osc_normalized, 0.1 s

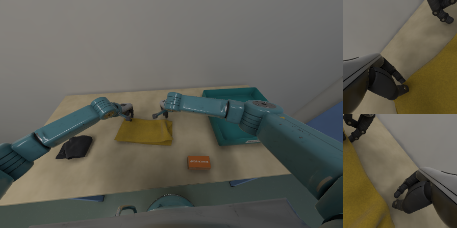R 566 -5 832, 0 0 -100, 97 24 0, 0, tips 11 36 124, 19 55 124, 6 44 66. L 566 191 824, 0 0 -100, -98 21 0, 0, tips 16 -37 124, 17 -54 125, 6 -44 67. Base. Head -5 51. Camera 149 -6 1345, 63 -5 -77, -8 -100 0

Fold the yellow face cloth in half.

[-0.001, 0.001, 0.027, 0.000, 0.000, 0.000, 0.57, 0.000, 0.000, 0.000, 0.000, 0.000, 0.000, 0.000, 0.001, 0.011, 0.008, -0.001, 0.003, 0.000, 0.000, 0.000, 0.61, -0.002, 0.009, 0.000, -0.003, -0.011, -0.002, 0.000, 0.000, 0.000, 0.000, 0.000, 0.000, 0.000, 0.000]
